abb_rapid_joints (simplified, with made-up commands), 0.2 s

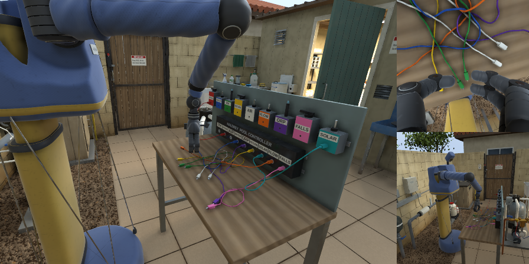R joints 94 25 -126 116 -63 -10 -78, 585 -129 92, -3 -9 -100, -25 -96 10, 30, tips 0 -27 158, 15 25 160, -15 26 160. Torso joints 866. Base. Camera 278 -1075 550, 32 89 -33, 94 -33 2
MoveAbsJ [94.0,25.3,-126.3,116.1,-62.7,-10.1,-78.2], v10, fine, tool0;
g_MoveTo 30.2;
Set_thumb [0.0,-27.0,158.4];
Set_index [15.2,25.3,159.9];
Set_middle [-15.2,26.0,159.9];
Set_torso [865.6];
Set_base [0.0,0.0,0.0];

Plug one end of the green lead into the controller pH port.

MoveAbsJ [93.2,22.8,-128.1,118.5,-62.1,-14.0,-90.1], v200, fine, tool0;
g_MoveTo 30.0;
Set_thumb [0.0,-27.6,158.5];
Set_index [15.2,25.1,159.9];
Set_middle [-15.2,25.9,159.8];
Set_base [0.1,0.0,0.0];
